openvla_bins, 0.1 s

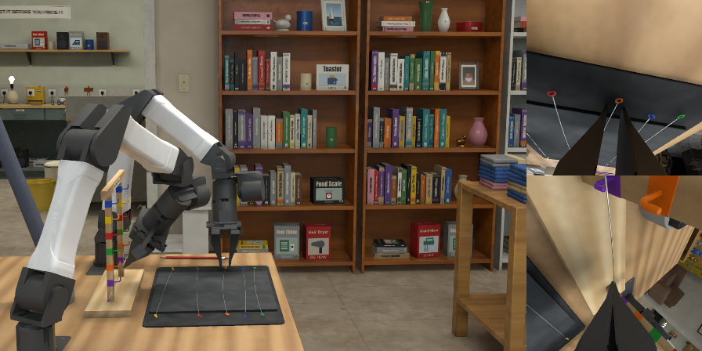R -290 187 1596, -60 65 48, -80 -54 -26, 0. L -90 214 1773, 3 96 -28, 100 -1 6, 16. Camera 1303, 0 -99 -14

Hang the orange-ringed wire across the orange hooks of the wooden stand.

128 128 128 128 128 128 0 128 128 128 128 128 128 54
